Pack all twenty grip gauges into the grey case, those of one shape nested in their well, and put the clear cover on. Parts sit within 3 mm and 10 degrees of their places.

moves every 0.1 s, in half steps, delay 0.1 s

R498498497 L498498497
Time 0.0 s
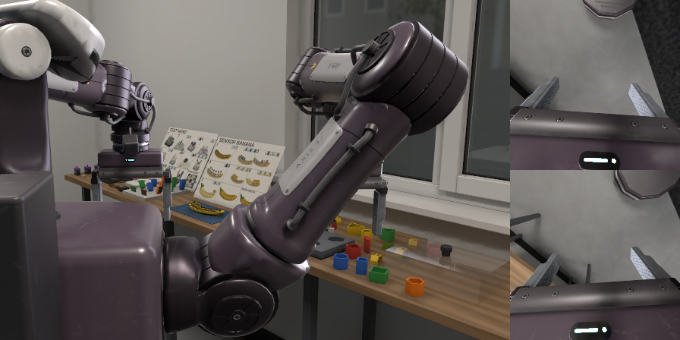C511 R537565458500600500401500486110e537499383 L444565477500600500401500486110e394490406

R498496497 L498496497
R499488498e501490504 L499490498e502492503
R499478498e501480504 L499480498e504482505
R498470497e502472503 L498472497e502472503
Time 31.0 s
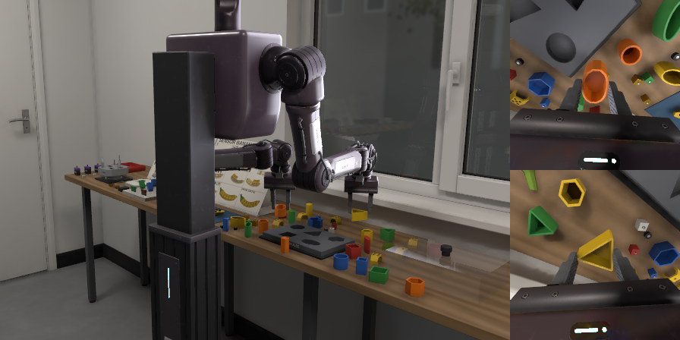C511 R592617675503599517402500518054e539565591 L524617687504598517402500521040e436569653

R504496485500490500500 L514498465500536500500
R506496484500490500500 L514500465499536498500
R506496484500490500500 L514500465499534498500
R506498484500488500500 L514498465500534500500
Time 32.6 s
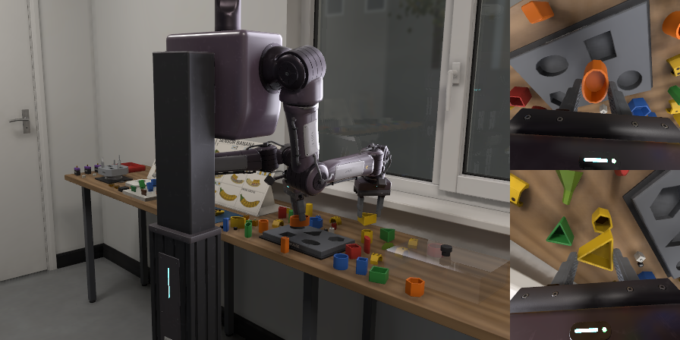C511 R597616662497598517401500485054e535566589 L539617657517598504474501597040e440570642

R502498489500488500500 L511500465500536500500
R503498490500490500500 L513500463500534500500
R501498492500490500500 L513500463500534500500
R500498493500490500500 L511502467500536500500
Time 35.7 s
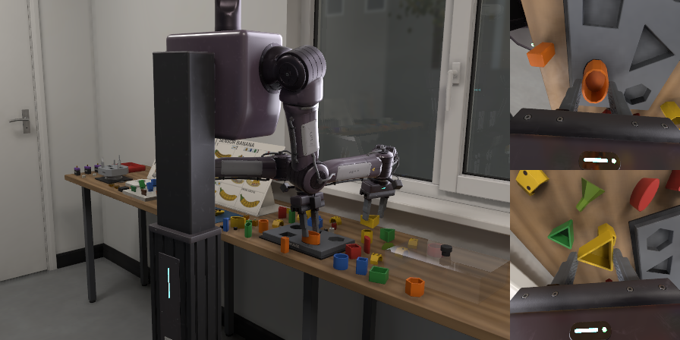C511 R599616657492599515412500453054e536565592 L546625637512598487574500567040e451569635

L497514500
L497520500500500500510
L498514501
L497506500
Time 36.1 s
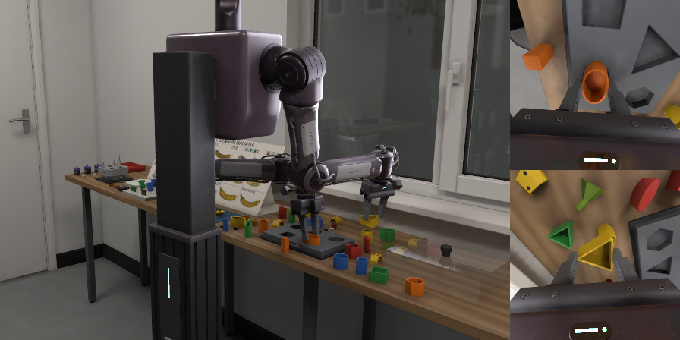C511 R599616657492599515412500453054e536565592 L546628637512598487574500567040e451569635

L497502500
hold
hold
hold
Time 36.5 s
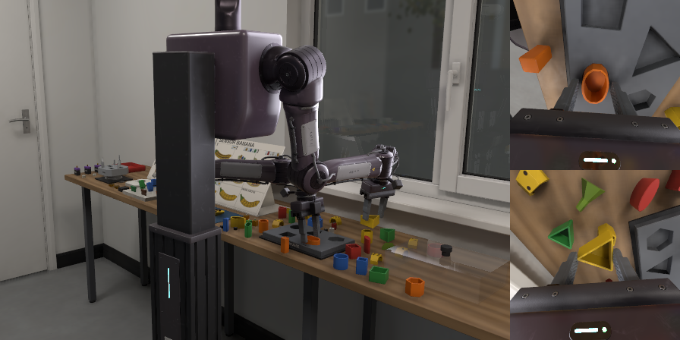C511 R599616657492599515412500453054e536565592 L546629637512598487574500567050e451569636

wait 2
Le509500513
Le515498524
Le518498529
Le521498529
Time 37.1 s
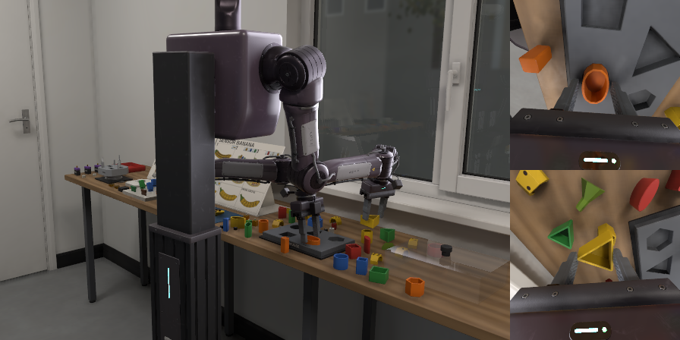C511 R599616657492599515412500453054e536565592 L546629637512598487574500567050e452569638

R497498500 Le522496531
Le521494536
Le523492542
Le525490548
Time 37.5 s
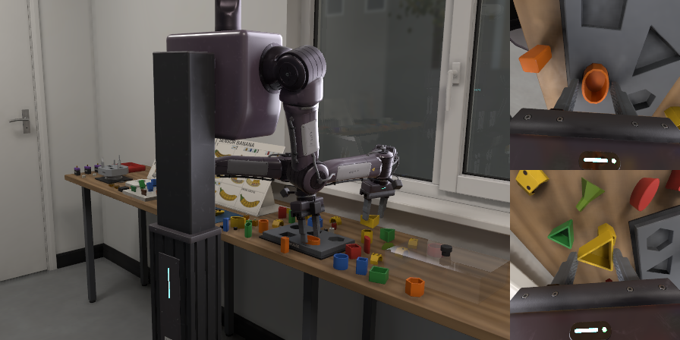C511 R599616657492599515412500453054e536565592 L546629637512598487574500567050e456568646

Le525486556
Le525482558
Le524476561
L497498500e526472563
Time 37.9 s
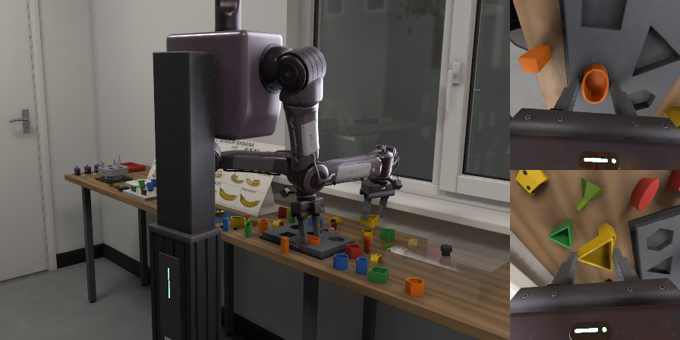C511 R599616657492599515412500453054e536565592 L546629637512598487574500567050e461565657

Le527468562
Le529466561
Le529462558
Le531458554
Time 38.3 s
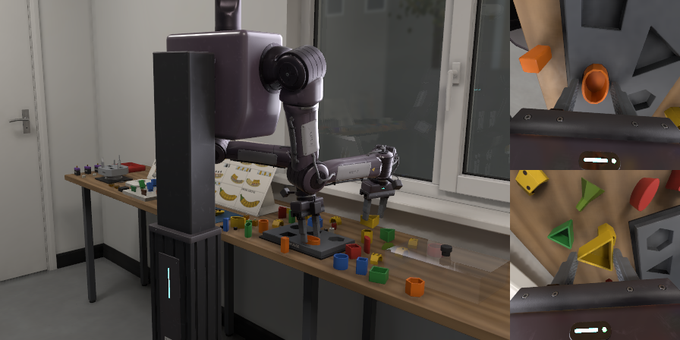C511 R599616657492599515412500453054e536565592 L546629637512599487574500567050e466559671

Le533452550
Le536448546
R497498500500502500500 L499492498e534450537
R494498499500508500500 L497482500e523464525
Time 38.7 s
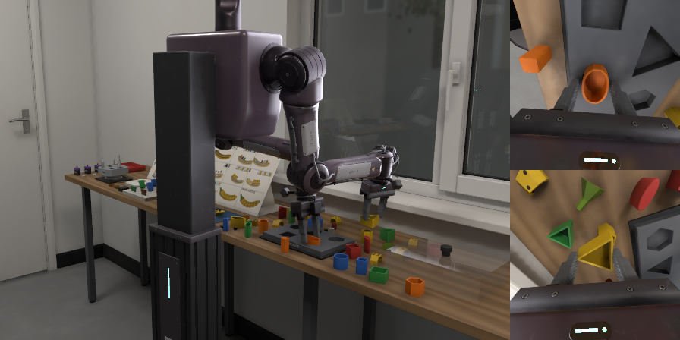C511 R599616657492599515412500453054e536565592 L546629637512599487574500567050e473549682

R490498500500516500500 L490472507e504480519
R486498501500526500500 L472470523500496500500e478490528
R480498502500532500500 L453474541500492500500
R474498502500534500500 L439484559500490500500
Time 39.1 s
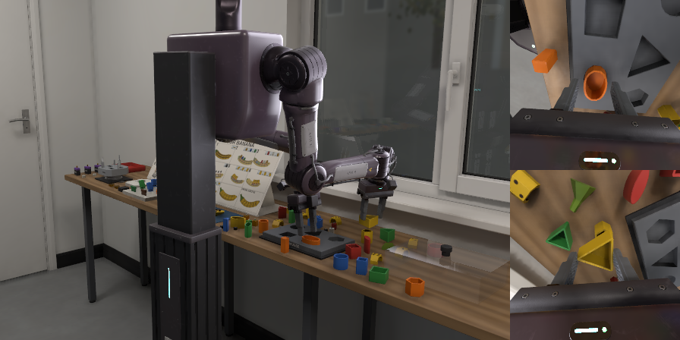C511 R597616657494599516406500467054e534566590 L542623641512598487573500569050e473543688

R467498502502534499500 L430492567500488500500
R462498502502534499500 L426496568500488500500
R460498499500534500500 L428498567500488500500
R458498500500534500500 L429500569500488500500
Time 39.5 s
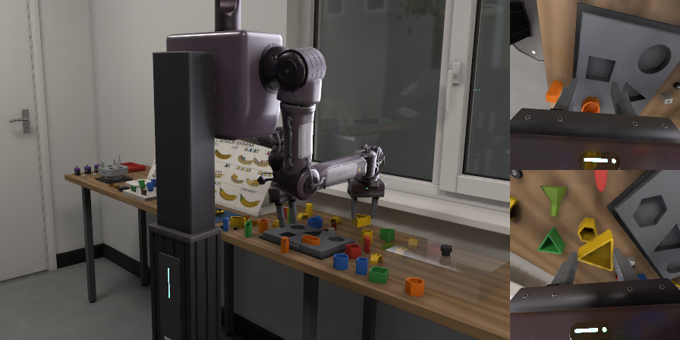C511 R590616658499598517400500493054e529568584 L527622656513598489566500575050e456542698

R457500502500534500500 L429500569500488500500
R458500500500534500500 L428498567500488500500
R458500500500536500500 L428500567500488500500
R456500500500536500500 L429500569500486500500
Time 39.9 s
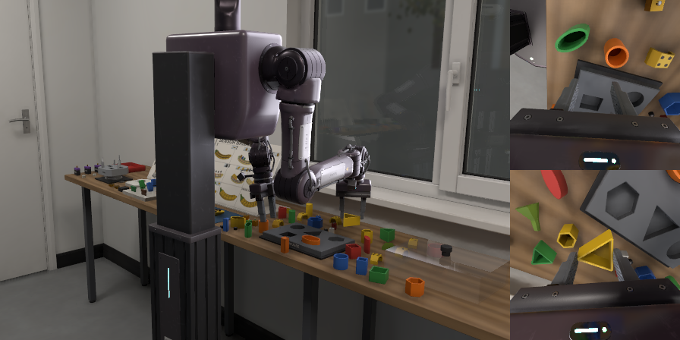C511 R581616658504599517402501520054e526570576 L511622671514598490559500581050e436536703

R456500500501534502500 L429500569500486500500
R458498500501534502500 L429498566500488500500
R457498499500534500500 L434500562500488500500
R457500499500534500500 L441502555500488500500
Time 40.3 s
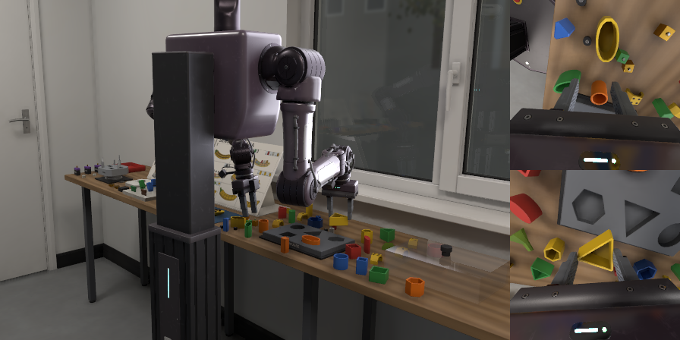C511 R571616658508598515411500546054e527570569 L495622686515598491550500586050e417528704

R459502498500534500500 L454504543500488500500
R459502498501534502500 L472506525501490502500
R460502499501534502500 L485506513
R460504499498534501500 L494502505500498500500
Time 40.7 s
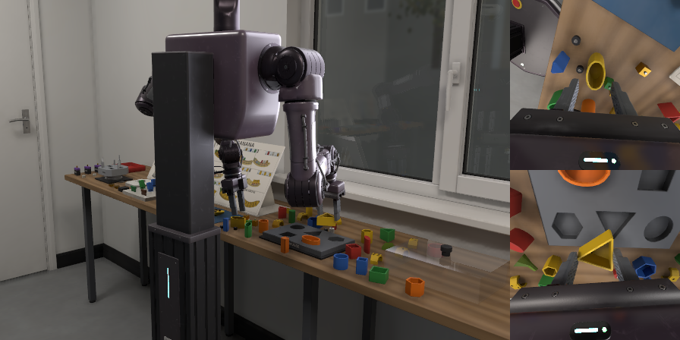C511 R562617659512598513426500568054e532570564 L486623694516598492544500590050e408523702

R463506500498534501500
R468508496500534500500
R473510497500534500500
R480512497500534500500
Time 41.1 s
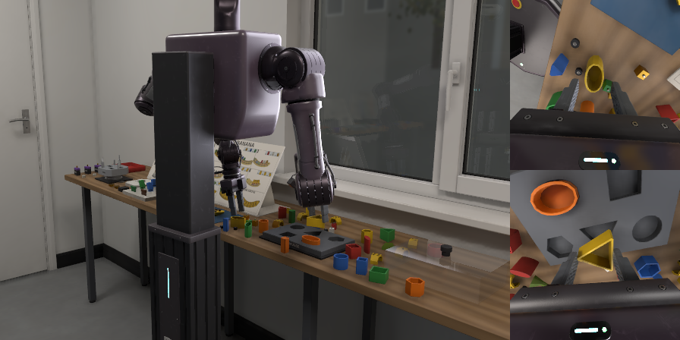C511 R555618659514599509444501583054e538569564 L486623695516598492543500590050e407522702

R486512498500534500500
R490512497501534502500 L502500499
R495510496501530502500
R498506497500522500500
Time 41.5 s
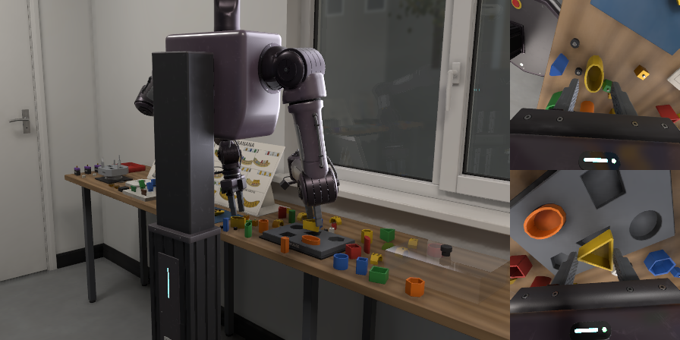C511 R551622658516599504471500596054e540569567 L486623695516598492543500590050e408522702

R500504497500514500500
hold
R500498497502502499500
hold
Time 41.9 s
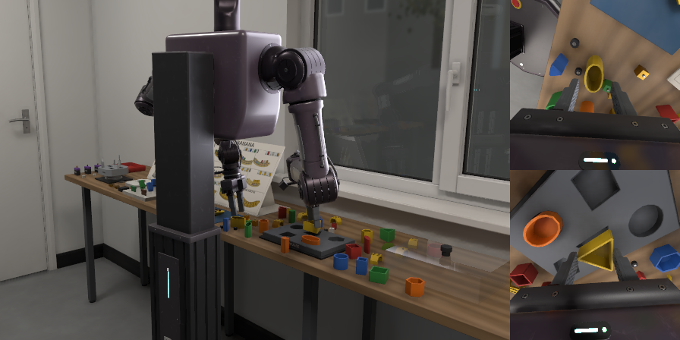C511 R551623658516599503480501598054e540569568 L486623695516598492543500590050e408522702

hold
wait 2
R502500499 L502498496
R503500498
L502498496
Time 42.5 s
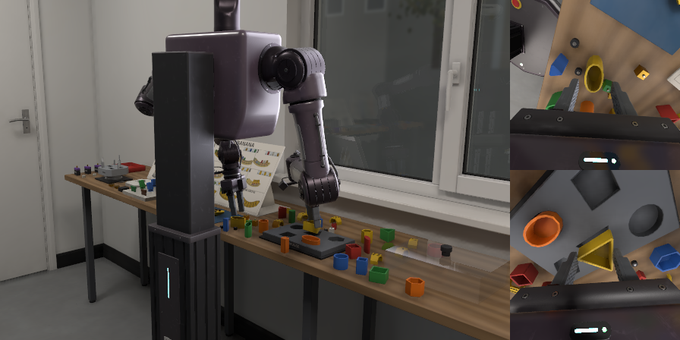C511 R551623658517598503480500598054e541569568 L486623695516598492543500590050e408522702

hold
hold
R498504494 L499502498
R500508490 L498506497
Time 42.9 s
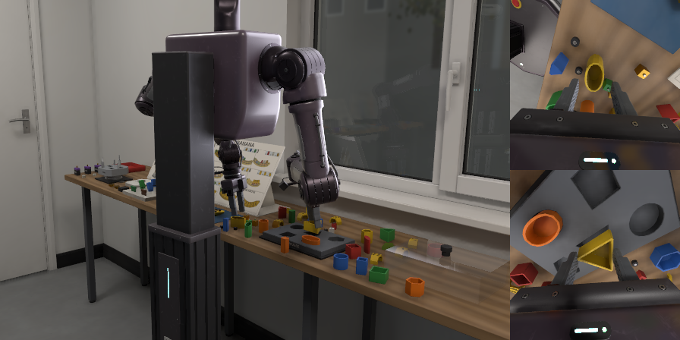C511 R551623658517598503480500598054e541569568 L486623695516598492543500590050e408523702

R501508492 L498512497500502500500
R499506496 L498516497
R499506498 L500518497502502499500
R499508498 L500516497503500500460
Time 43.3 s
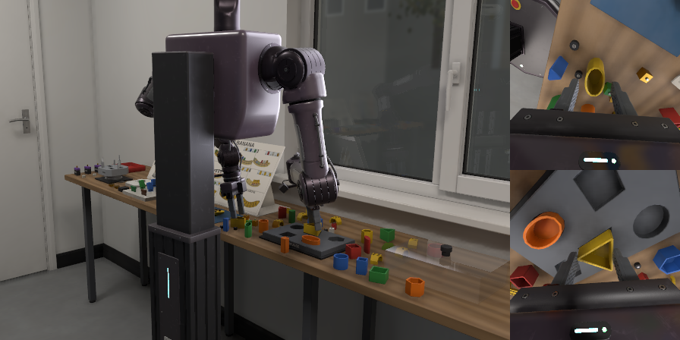C511 R551625657517599503480500598054e540569567 L486627695516598492544500590050e408523702

R500514497 L498512497501500502460
R500520497500500500510 L499508498500500500460
R500514497 L500502497500500500460
R500506497 L500500497500500500467
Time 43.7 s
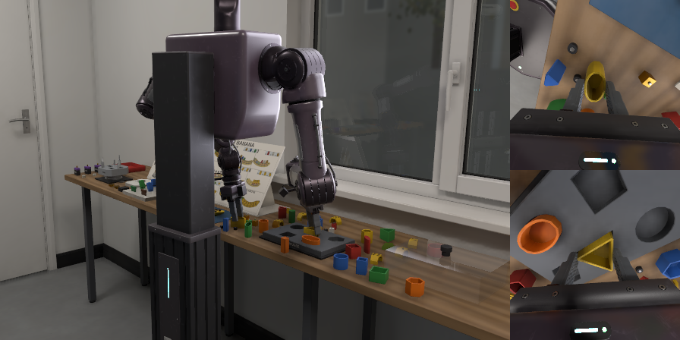C511 R552628657517598503480500598054e539569567 L486629695515599493544500590033e409525702

hold
hold
hold
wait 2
R499486498 L499488498
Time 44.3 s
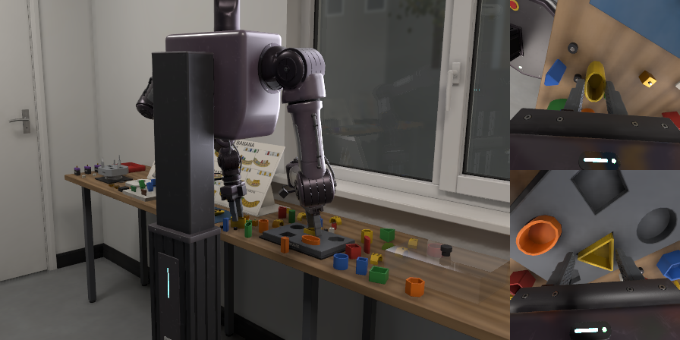C511 R552629657517598503480500598064e538569567 L486629695515599492544500590031e409525702

R503468498 L499474498
R522450489500498500500 L502452499500502500500
R543442481500496500505 L504436495500504500500
R567456474500494500500 L509442486500508500500
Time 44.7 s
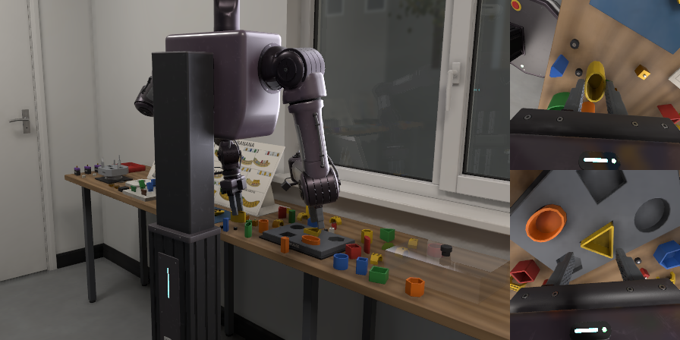C511 R555621656517598503479500598064e541569566 L486622695516598492545500589031e408523702

R585476468500494500500 L523458474500510500500
R595490464500494500500 L543474457500510500500
R597496464500494500500 L560486442500510500500
R597500464500494500500 L566496435500510500500e573538512
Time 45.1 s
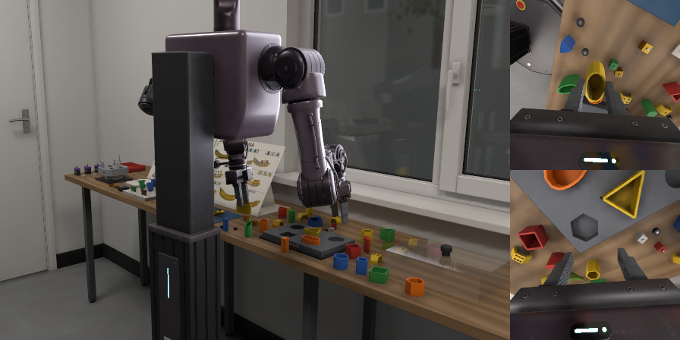C511 R574616650517599504474500597069e540569562 L493614688515598491551500586031e410522704

R597500464500492500500 L568500434500510500500e580536509
R597498464499492498500 L566500435500510500500
R596498463499494498500 L565500433500510500500
R596498463502494499500 L564500432500510500500
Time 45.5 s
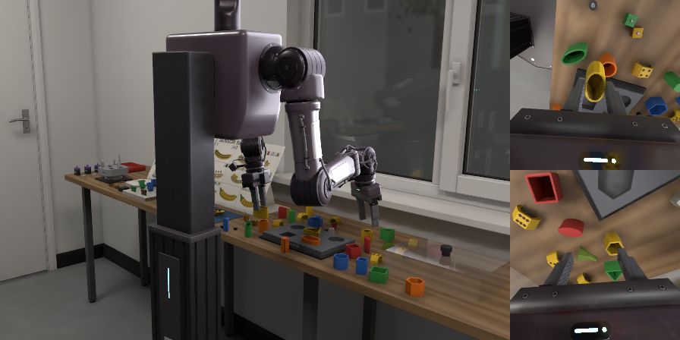C511 R596616642516599505469501595069e536569565 L508614674514598490558500582031e427531705

R596498465502494499500 L566498430502510499500
R596498465499494498500 L567498432502510499500e600508492
R596498465499494498500 L566500435500510500500e601500489
R597498464500494500500 L566500435500510500500e599496483
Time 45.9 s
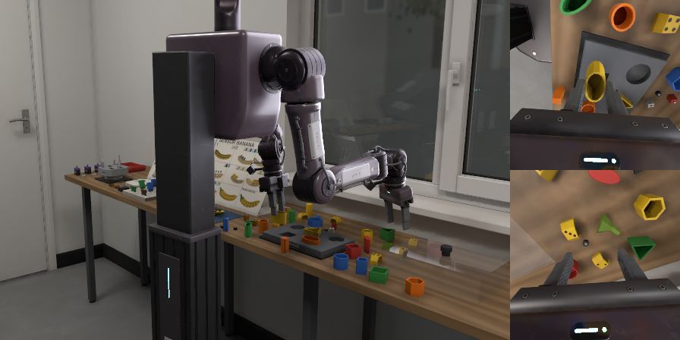C511 R617616635516599506464500593069e538569572 L523614659514598490564499577031e447536703

R593498465502492499500 L564500434500510500500e597492477
R585500468500492497500 L562500436500510500500e590496467
R573506472499494498500 L559502438500510500500
R548520480499494498500 L550506447499510498500
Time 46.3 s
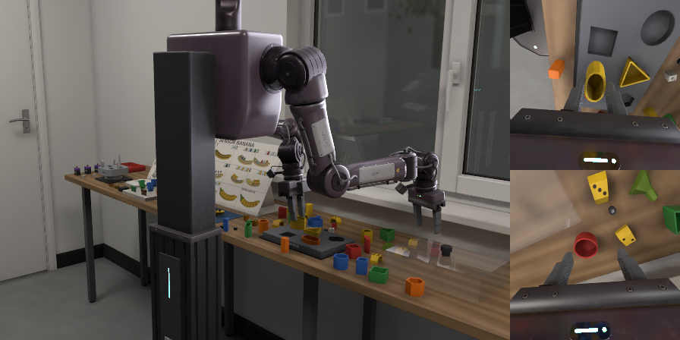C511 R638617628515599507459500591069e548566579 L538615645512599488570500572031e468535698

R523534491500494497500 L541512458499510498500
R504534499502496499500 L523514474500508500500
R498522501500496500500 L509512486502506499500
R496510501
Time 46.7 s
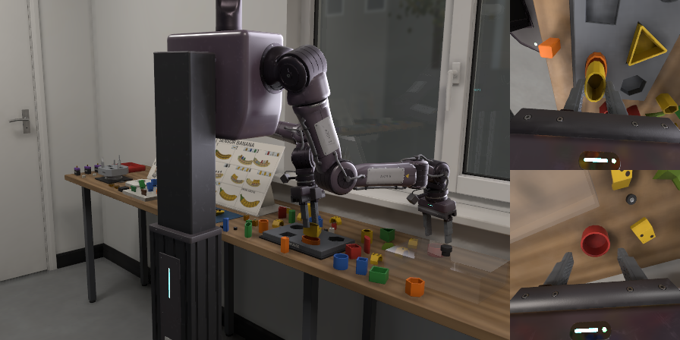C511 R643624626515599508455500589069e553564581 L546618637511599488574500567031e479537690

R497502500 L499500498499500498500
hold
R496498498
hold
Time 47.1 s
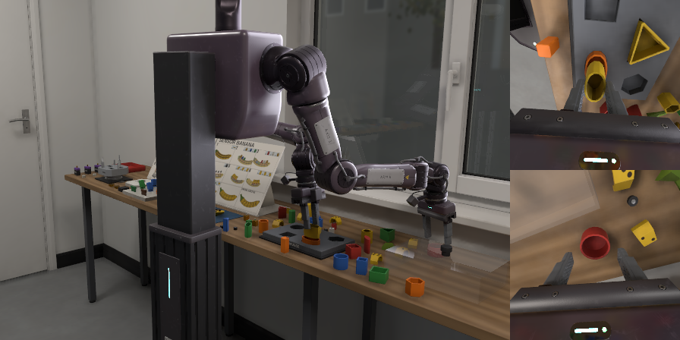C511 R643625626515599508454500589069e553564581 L546618637512598487575500566031e479537689

hold
hold
R496496501 L496498501
R494496502 L494498502
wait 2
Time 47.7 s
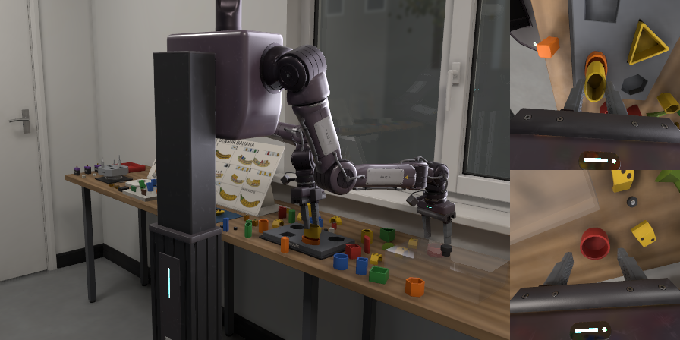C511 R642625626515599508454500589069e553564581 L546618637512598487575500567031e479537690

hold
R499500498 L497502502
R499506498 L498506504
R497510500 L497508502
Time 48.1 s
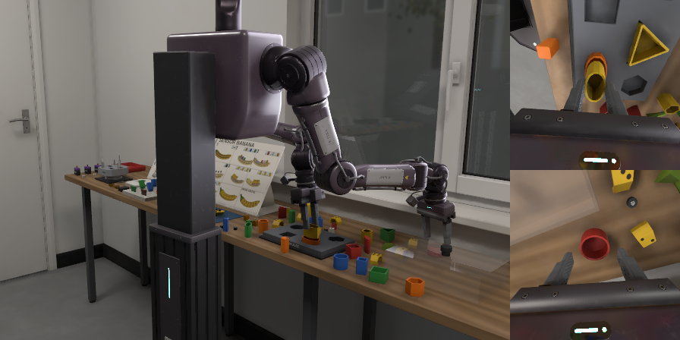C511 R642625626515599508454500589069e553564581 L546619637512598487575500566031e479537690

R497514500 L497506500
R497518500 L497506500
R497516500500500497460 L497506500
R496512498500500497460 L497512500
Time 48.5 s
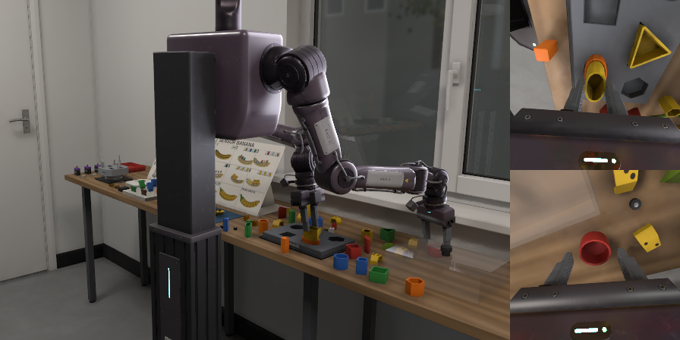C511 R643629626515599508454500589069e553564581 L546620637512598487575500567031e479538689

R497508500500500500460 L497518500
L497522500500500500500
R497498500500500500460 L497522500500500500510
R496498498500500500490 L497514500
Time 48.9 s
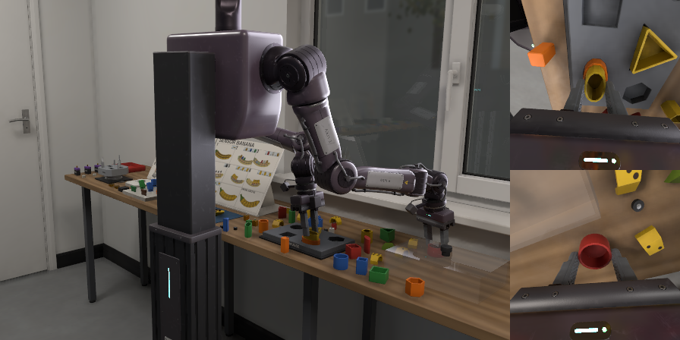C511 R643631626516598508454500589050e553564581 L546625637511599487575500566031e478539688

R497498500500500500490 L497506500
R497498500500500500490
hold
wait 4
R497482500 L498486501
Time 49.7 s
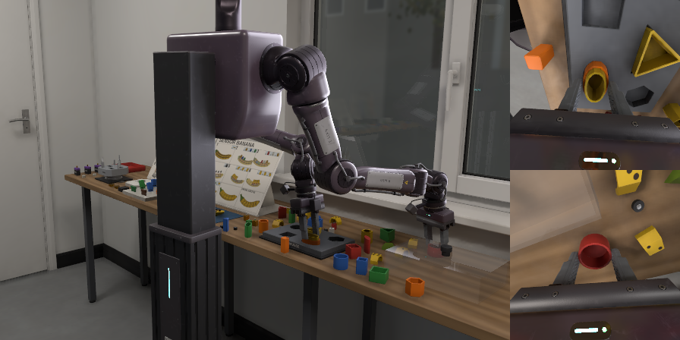C511 R642631626516598508455500589050e553564581 L545626637512599487575500566041e478540688

R496466501 L495472504
R491446504 L478468518499496498500
R477436509 L459474535496492498500
R449448525500498500500 L440484550494488495500
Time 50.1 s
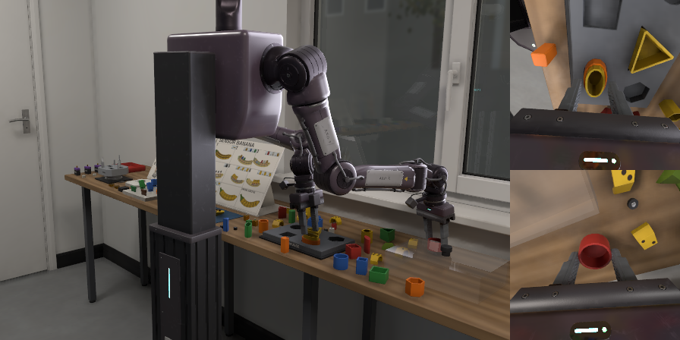C511 R642625626515598508455500589050e552564581 L544622639512598487574500567041e476539691

R420470540500494500500 L430492560493486493500
R405484546500494500500 L426498565491484491500e392484548
R403494547500494500500 L426500565493484490500
R403500547500492500500 L428500564494484492500
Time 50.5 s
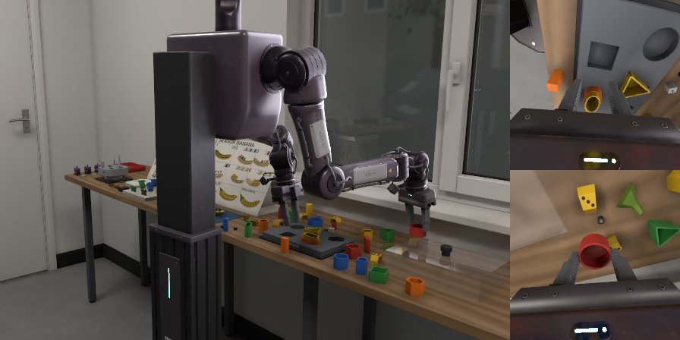C511 R630617632516598508452500588050e543567578 L532620650517597484568500574041e455537702

R403500547500492500500 L429500566494484492500
R403498547500492500500 L429500566493484490500
R403498547501492502500 L428500564493484490500
R403500547501492502500 L438500557493484490500
